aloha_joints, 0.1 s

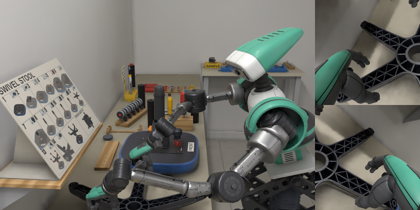R joints 101 -11 -89 65 48 -81 78, 584 187 105, 0 0 -100, 100 0 0, 72, tips 15 4 125, 24 90 125, 6 90 125, -10 40 66, -21 39 60. L joints 65 40 -8 60 61 -85 -46, 657 428 100, 0 0 -100, -82 58 0, 72, tips 15 -3 124, 23 -90 126, 7 -91 125, -10 -40 67, -21 -39 60. Torso joints 135. Base. Camera 389 1316 777, 10 -94 -32, -100 -10 -2
[1.139, 0.699, -0.134, 1.049, 1.061, -1.492, -0.797, 0.75, 0.015, -0.003, 0.124, 0.023, -0.090, 0.126, 0.007, -0.091, 0.125, -0.010, -0.040, 0.067, -0.021, -0.039, 0.060, 1.760, -0.185, -1.547, 1.133, 0.845, -1.418, 1.365, 0.75, 0.015, 0.004, 0.125, 0.024, 0.090, 0.125, 0.006, 0.090, 0.125, -0.010, 0.040, 0.066, -0.021, 0.039, 0.060, 0.135, 0.000, 0.000, 0.000]

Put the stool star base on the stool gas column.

[1.134, 0.696, -0.134, 1.049, 1.060, -1.484, -0.797, 0.74, 0.015, -0.006, 0.124, 0.023, -0.089, 0.126, 0.007, -0.088, 0.125, -0.011, -0.040, 0.066, -0.021, -0.039, 0.059, 1.754, -0.185, -1.550, 1.130, 0.841, -1.413, 1.367, 0.74, 0.015, 0.005, 0.125, 0.024, 0.088, 0.125, 0.006, 0.088, 0.125, -0.010, 0.040, 0.066, -0.021, 0.040, 0.059, 0.135, 0.000, 0.000, 0.000]
